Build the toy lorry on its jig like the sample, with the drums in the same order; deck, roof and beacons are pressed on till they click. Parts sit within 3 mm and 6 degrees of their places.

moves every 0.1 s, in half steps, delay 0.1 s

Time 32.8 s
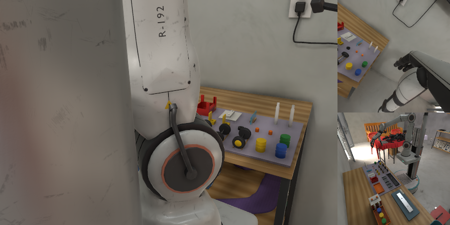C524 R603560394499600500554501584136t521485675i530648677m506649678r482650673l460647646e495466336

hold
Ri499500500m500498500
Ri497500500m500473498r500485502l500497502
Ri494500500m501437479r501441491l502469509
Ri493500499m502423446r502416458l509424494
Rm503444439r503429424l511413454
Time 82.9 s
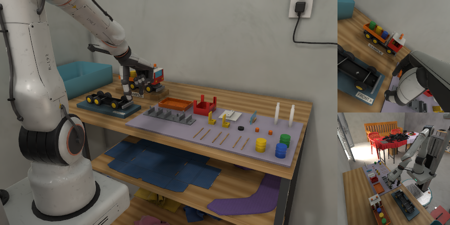C524 R466597514500600501551499586034t522528677i522605678m509561605r486557594l470555585e430489392

R595510448
R595510448
R588514454
R577522457
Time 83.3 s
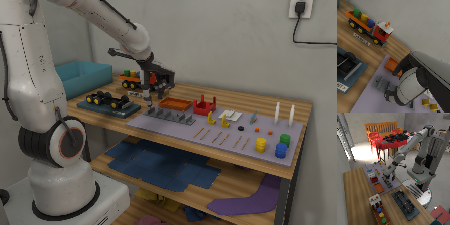C524 R487599503500600502551498586035t522527677i522605678m509561605r486557594l470555585e429489390

R552526471
R526526484
R510518494
R504506497499500497500
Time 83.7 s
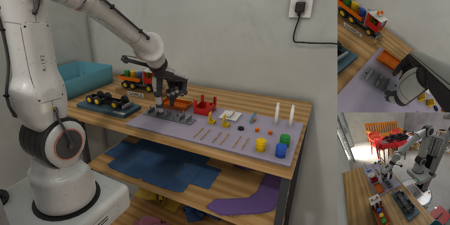C524 R496605498500600502551498586035t522527677i522605678m509561605r486557594l470555585e431489393

hold
R498498499
hold
R500500500
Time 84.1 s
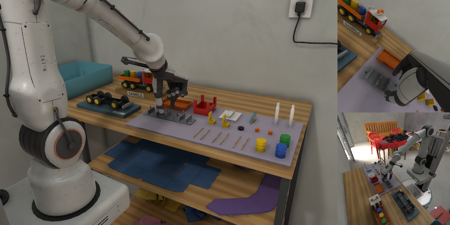C524 R496605498501600502551498586035t522527677i522605678m509561605r486557594l470555585e431489393

R498510499501500498500
R497520501
R497524501
R498522499t500503500i500498500
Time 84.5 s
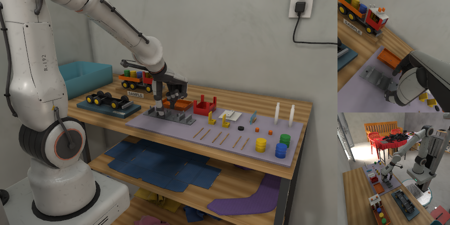C524 R496608498502600502551498586035t522527677i522605678m509561605r486557594l470555585e432489394

R499514497t500505500i500496500
R500504500t500505500
R500500500t499505500i499496500
Rt499504500i499496500
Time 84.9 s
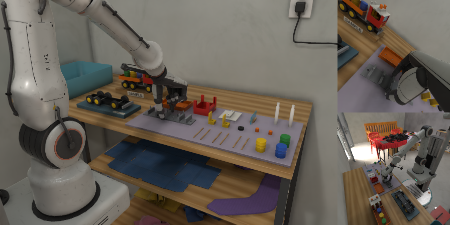C524 R496611498501600502551498586029t522532677i522602678m509561605r486557594l470555585e433489396

Rt500499500i500496500
Ri500495500
Rt500505499i500495499m500501500r500500499l500500499
Rt501512498i501491498m500500496r500500496l501501496
Rt501517497i501487497m500500495
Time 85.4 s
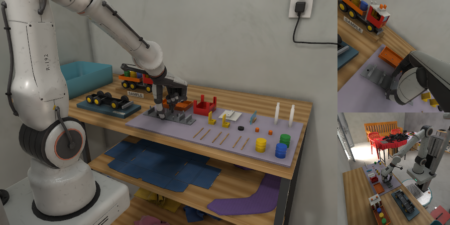C524 R496611498501600502551498586026t521533677i522599678m509562605r486557594l470555584e433489396

Rr500500496l501501496
Rt501515497i502486497m500500495r500500496l501501496
Ri502485497m500500496r500500496
R498500499m500500496r500501496l500501497
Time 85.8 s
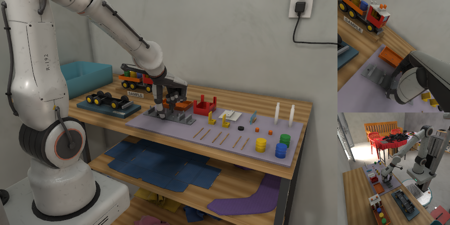C524 R496611498501600502551498586024t521535677i522598678m509562598r486557588l470557579e433489396

Rm500500496r500501496l500501497
hold
Rm500500496r499501496l500501497
R501492498m500501496l500501497
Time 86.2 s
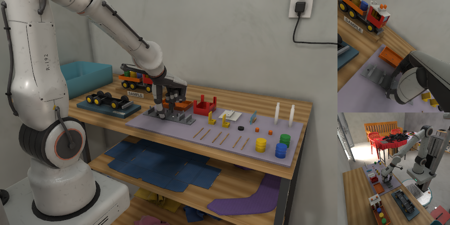C524 R496611498501600502551497586024t521535677i522598678m509562594r486558584l470558575e433489396

R501482498
R495464502m500502498r500502498l500501498
R483448507
R467442516
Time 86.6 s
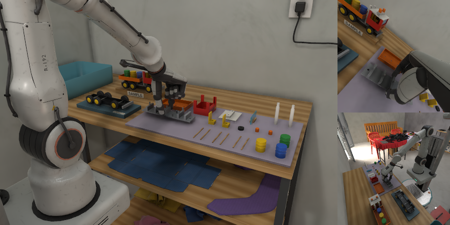C524 R495606499501600502551497586025t521535677i522598678m509563590r486559580l469559572e432489394

R448444527
R429452535
R418462540
R410470546
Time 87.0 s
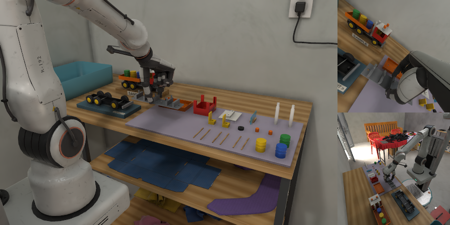C524 R482595505502600502551497586025t521535677i522598678m509564589r486560580l469560572e428489388

R408480546
R405486547
R407488548
R408490546
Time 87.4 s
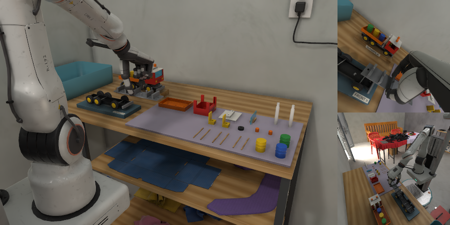C524 R462590515503600502551497586025t521535677i522598678m509564589r486560580l469560572e429489388

R408492546501500503500
R408492546
R408498546
R417508542
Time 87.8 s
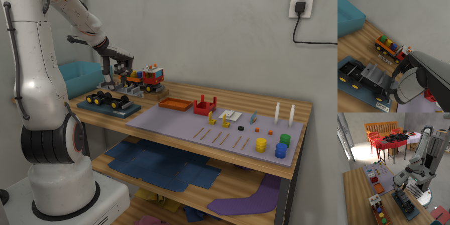C524 R442589526503600502552497586025t521535677i522598678m509564589r486560580l469560572e430489395

R430522533
R452530522
R477532508
R495522502
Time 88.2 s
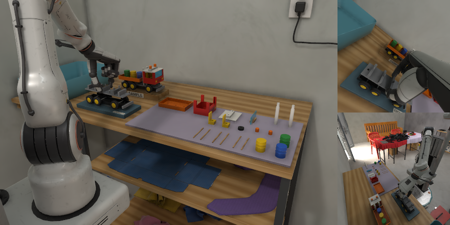C524 R428594533503600501552497586025t521535677i522598678m509564589r486560580l469560572e428490405

hold
hold
hold
hold
